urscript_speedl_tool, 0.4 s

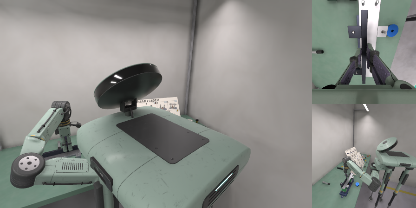R -492 570 827, 0 100 0, 46 0 -89, 12. Base. Camera 1580, 1 33 94, 100 -3 0

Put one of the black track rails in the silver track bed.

speedl(in_tool([0.001, 0.001, 0.015, 0.00, 0.00, 0.00]), a=5)
rq_move(255)
set_base([0.000, 0.000, 0.000])
